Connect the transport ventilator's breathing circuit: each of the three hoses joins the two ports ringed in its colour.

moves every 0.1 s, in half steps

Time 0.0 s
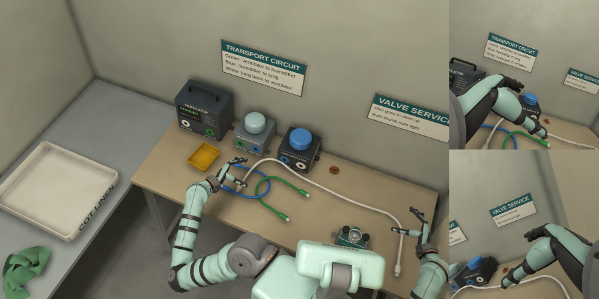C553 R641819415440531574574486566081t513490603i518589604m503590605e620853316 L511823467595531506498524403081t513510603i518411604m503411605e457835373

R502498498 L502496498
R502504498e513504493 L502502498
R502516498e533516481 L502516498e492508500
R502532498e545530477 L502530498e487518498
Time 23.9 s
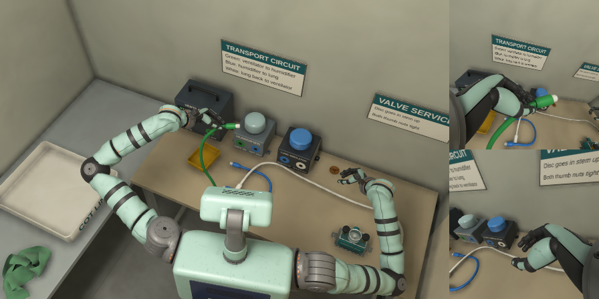C553 R600829464430565529551517584023t513522604i520557606m505557605e625837369 L487777487580557480488484402006t513473606i521455606m507454606e388774437

L433494499498498500500
L464496499
L488498500t501484495i498507497m498508496
Lt501488497i499506498m498506497
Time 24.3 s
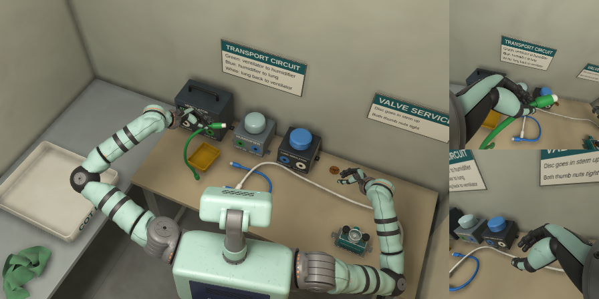C553 R600829464430566529551517584023t513522604i520557606m505557605e625837369 L478776487580556481488483402006t513473606i521455606m506454606e384774431

hold
hold
L499496496
Lm500507497
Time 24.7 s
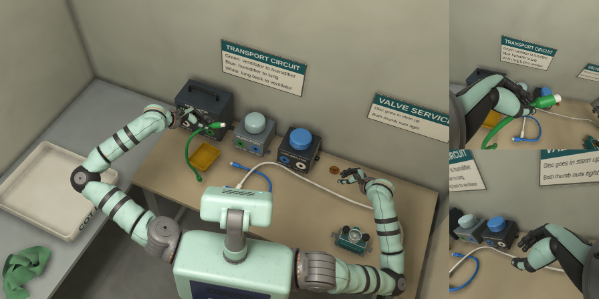C553 R600829464430566529551517584023t513522604i520557606m505557605e625837369 L478776487580556481488483402006t512474606i521456606m505453607e384774431

hold
hold
hold
hold
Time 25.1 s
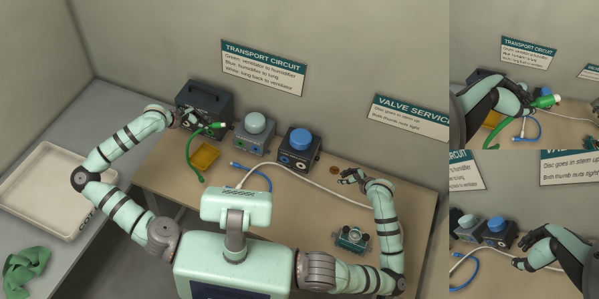C553 R600829464430566529551517584023t513522604i520557606m505557605e625837369 L478776487580557481488483402006t513474606i521456606m506454607e384774431

hold
hold
hold
hold
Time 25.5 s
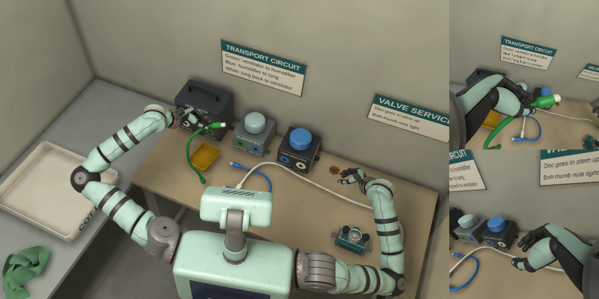C553 R600829464430566529551517584023t513522604i520557606m505557605e625837369 L478776487580556481488483402006t513474606i521456606m506454607e384774431

hold
hold
hold
hold
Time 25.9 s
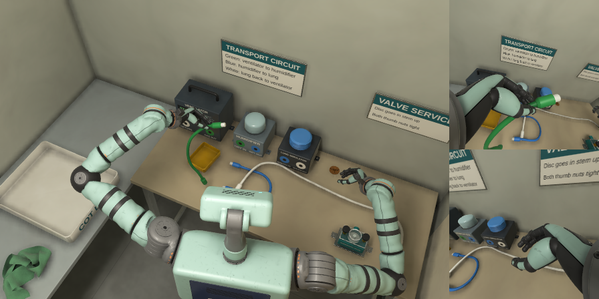C553 R600829464430566529551517584023t513522604i520557606m505557605e625837369 L478776487580556481488483402006t513474606i521456606m506454607e384774431

hold
hold
hold
hold
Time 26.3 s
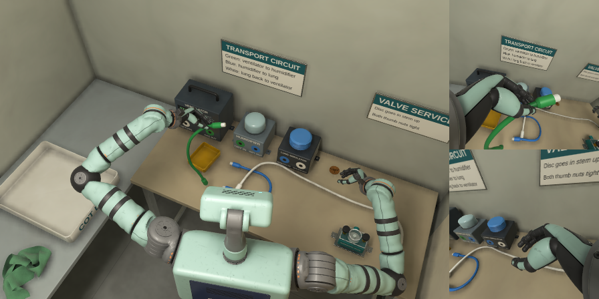C553 R600829464430566529551517584023t513522604i520557606m505557605e625837369 L478776487580556481488483402006t513474606i521456606m506454607e384774431

hold
hold
hold
hold
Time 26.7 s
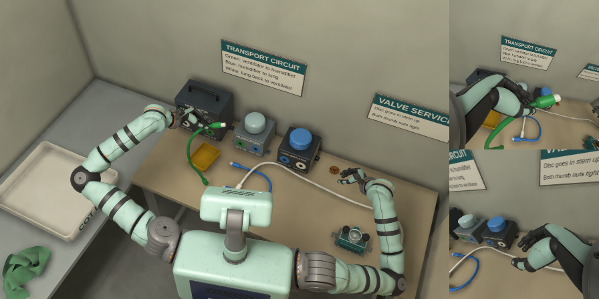C553 R600829464430566529551517584023t513522604i520557606m505557605e625837369 L478776487580556481488483402006t513474606i521456606m506454607e384774431

hold
hold
hold
hold
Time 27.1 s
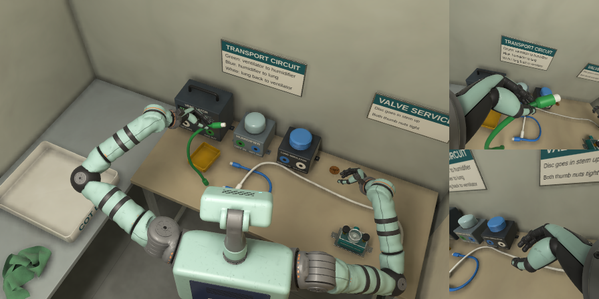C553 R600829464430566529551517584023t513522604i520557606m505557605e625837369 L478776487580556481488483402006t513474606i521456606m506454607e384774431

hold
hold
L498520498500498500500
L498546498498496500500
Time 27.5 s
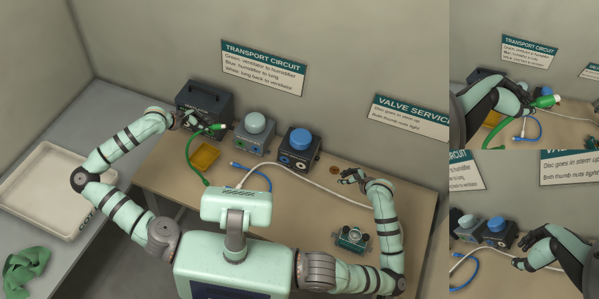C553 R600829464430566529551517584023t513522604i520557606m505557605e625837369 L478780487580556481490482402006t513474606i521456606m506454607e383775430

L497568496496490501500
L498586498492482499500
L496594503488474500500
L493596511486470500500
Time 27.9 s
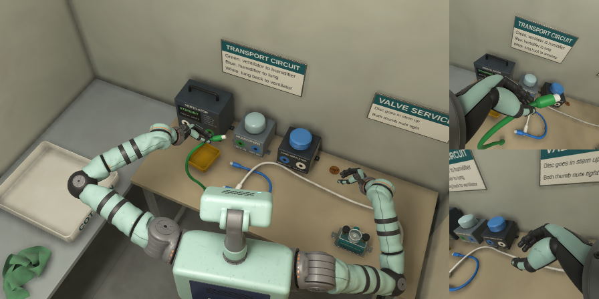C553 R600829464430566529551517584023t513522604i520557606m505557605e625837369 L477800488583555490505475403006t513474606i521456606m506454607e381778428

L491592521484468500500t501486496m499508497e502518512
L486588532484466500500t501484495i497506497e509520521
L483582543486466502500t501483495i497507498m499509496
L480578551486466502500t501481494i497508497
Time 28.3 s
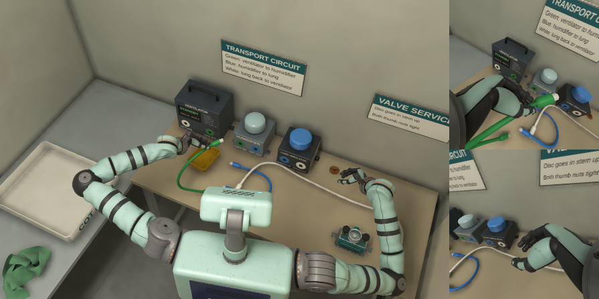C553 R600829464430566529551517584023t513522604i520557606m505557605e625837369 L475820497584555504528464411006t512474606i520456606m506454607e382783432

L477574557484466500500t502480493m499510495
L478572559484466500500t502479493i498509496
L478568561486466500500m498510495
L478568561486466502500
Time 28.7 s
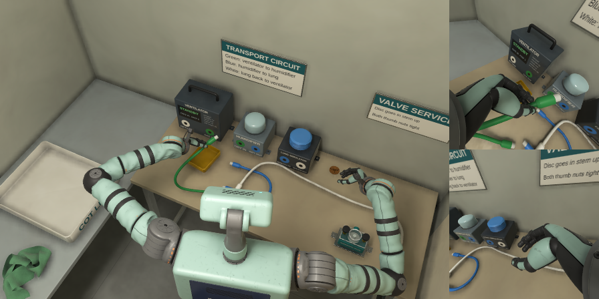C553 R600829464430566529551517584023t513522604i520557606m505557605e625837369 L470836512581556519549453426006t513474606i521457606m506454607e387791440

L478568561486466502500i497508497
L478570561486464500500
L478570561484464500500
L478568561486466500500
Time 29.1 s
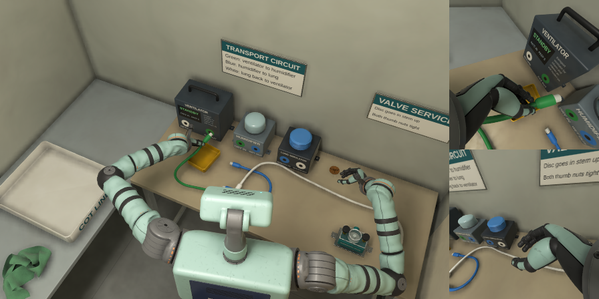C553 R600829464430566529551517584023t513522604i520557606m505557605e625837369 L465853526574559532565446447005t512474606i521457606m505454607e395800447

L480570563488470502500
L482572563488474502500e559538537
L488572562492482501500e563540532
L495568557498492500500e562544526
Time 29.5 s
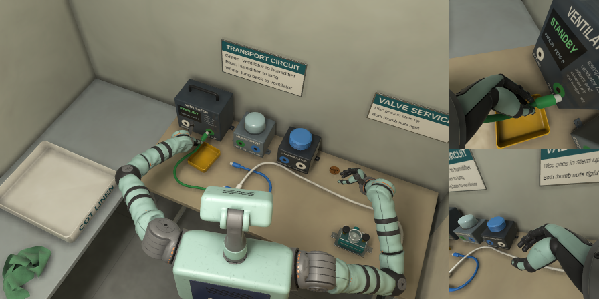C553 R600829464430566529551517584023t513522604i520557606m505557605e625837369 L462870540569562538573443463005t512474606i521457606m505454607e407809455

L502558544500496500500
L508540529
L506520513
hold
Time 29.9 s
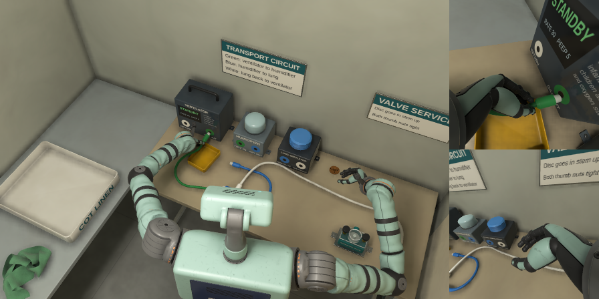C553 R601829464430566529551517584023t513522604i520557606m505557605e625837369 L463878546568562539573442463005t512474606i521457606m505454607e416816458

Lt502483495i498506498m500508496
Lt501487496i498504498m500507497
hold
hold
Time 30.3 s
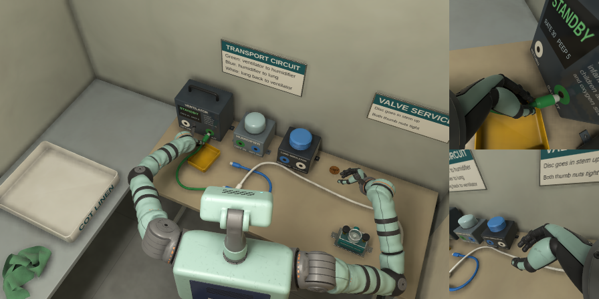C553 R600829464430566529551517584023t513522604i520557606m505557605e625837369 L463878546568562539573443463006t512474606i521456606m505454606e416816458

L500494498
hold
L498494498
hold
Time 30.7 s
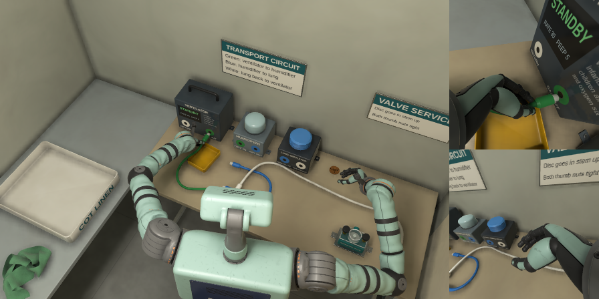C553 R600829464430566529551517584023t513522604i520557606m505557605e625837369 L463878546568562539573443463006t512474606i521456606m505455606e416816458

hold
hold
L504498501498494500500
L507500507496490503500
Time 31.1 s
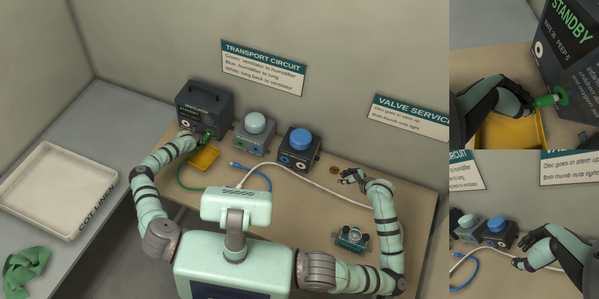C553 R600829464430566529551517584023t513522604i520557606m505557605e625837369 L464878547567563540574442466006t512474606i521456606m505455606e417816458

L507500509
L505498509
L505496509500498500500
L503496508
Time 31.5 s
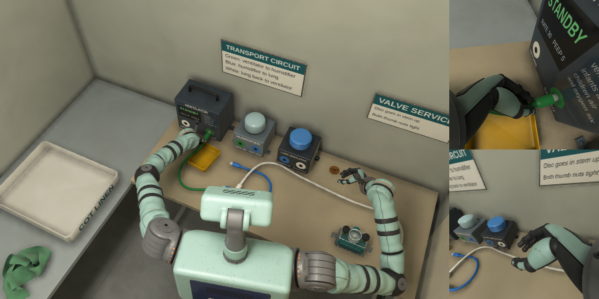C553 R601829464430566529551517584023t513522604i520557606m505557605e625837369 L465878549565563541576443468006t512474606i521456606m505455606e422816460

L503496504
hold
Lt502485496i498506498
Lt502483496m500508497
L500498502t502481494i498507497m500509496
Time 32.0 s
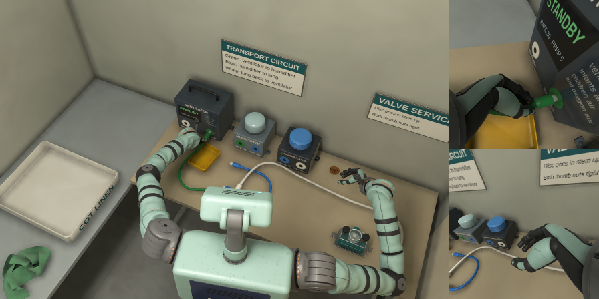C553 R600829464430566529551517584023t513522604i520557606m505557605e625837369 L465878550565563541576443468006t512474606i520456606m505455606e423816460

L505498507t502480494i498508497
L510498515t502479493m499510495
L515498518
L515498520i497508497
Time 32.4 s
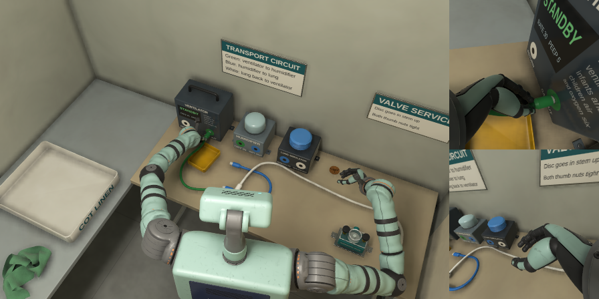C553 R600829463430566529551517584023t513522604i520557606m505557605e625837369 L466878552565564541576443469005t512474606i521457605m505455606e427817461

L516498518t502481494i497507498m499509496
L520498516t502486496i498504498m500507497
L520500516
L520502518
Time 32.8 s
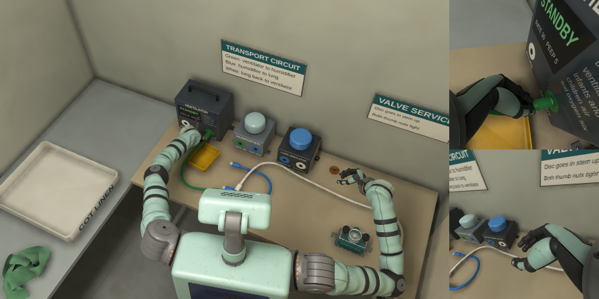C553 R600828463430566529551517584023t513522604i520557606m505557605e625837369 L466879553565564541576443469006t511474606i520457606m505455606e431818461

L518502518
L510498513
L509496511i499505499
L509496511
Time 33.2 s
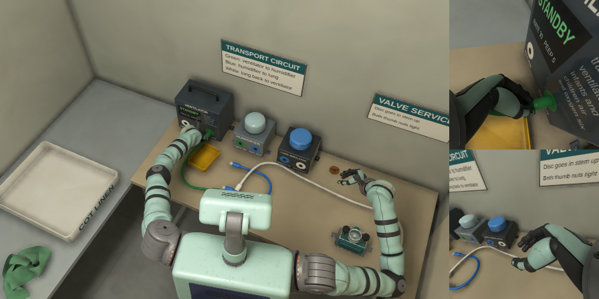C553 R600828463430566529551517584023t513522604i520557606m505557605e625837369 L467878553565564541576443468006t511474606i520456605m506456606e432818461

L506496503
L503494494
L501494492
L501494492t502483495i499504498
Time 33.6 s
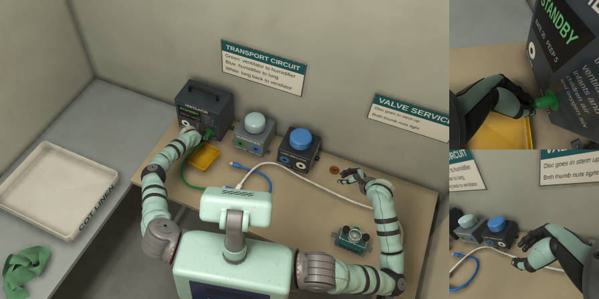C553 R600829464430566529551517584023t513522604i520557606m505557605e625837369 L466878552565564541576443468006t511475606i520458606m506455606e427817461

L499494492t502482495i499505498m499507497
Lt502481495i498506498m499508497
Lt502480494m499509496
Lt502484496i498505498m499507497
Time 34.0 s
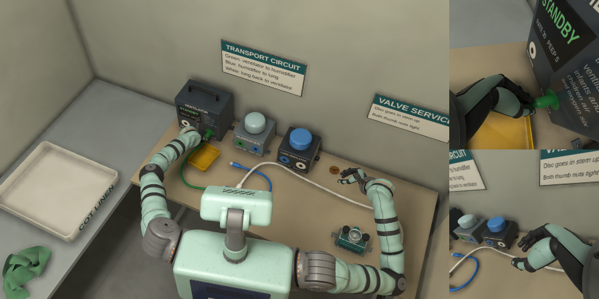C553 R601829464430566529551517584023t513522604i520557606m505557605e625837369 L466878552565563541576443468006t512474606i520458606m506455606e426817460

Lt502483495i498506498m499508496
Lt502482495
Lt502487496i499500499m499504497
Lt501497498i500490501m499495499
Lt501503498i501487500m499489499
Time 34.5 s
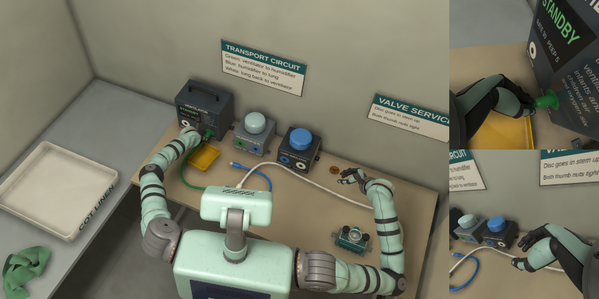C553 R600829464430566529551517584023t513522604i520557606m505557605e625837369 L466878552565563542576443468007t512474606i520457606m506453606e425817460

Lt501504498i500484500m499489498
Lt501506499i500486498
Lt500503500i500494499m500497500
hold
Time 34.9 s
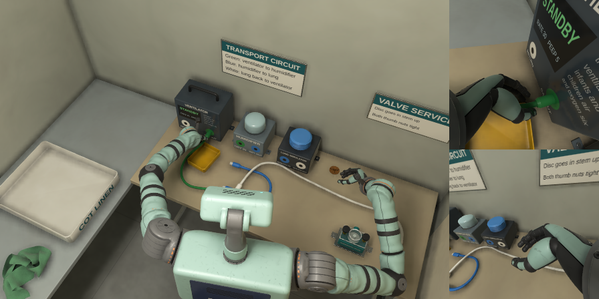C553 R601829464430566529551517584023t513522604i520557606m505557605e625837369 L466878551565563541576443468024t513478604i520441605m505442605e425817460

hold
Li500501500
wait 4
L498494498
L488480500
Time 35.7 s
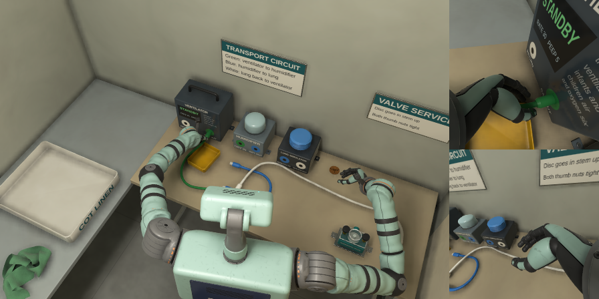C553 R601829464430566529551517584023t513522604i520557606m505557605e625837369 L466878552565563541576443468023t513478604i520443605m505442605e425817460

L475462497500502500500
L468446486504506501500
L464438472506512503500e433462483
L477452461510522503500e432468477
